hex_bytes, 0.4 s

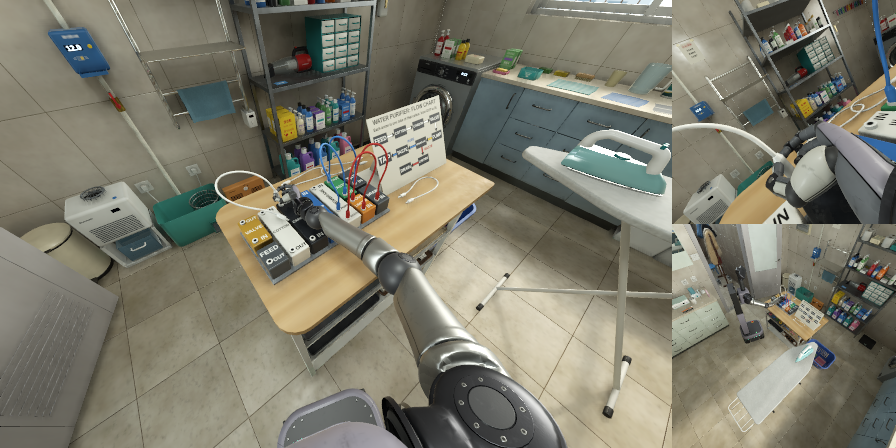R -208 493 586, -97 15 19, 19 -1 98, 2, tips 15 28 90, 15 48 92, 6 38 53, -8 36 47. Base. Head -18 48. Camera 1375, 0 74 67, 100 0 0

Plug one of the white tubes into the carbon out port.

7798028057FD83D7F3FFF800800800800800800800800800800800800800800800800800
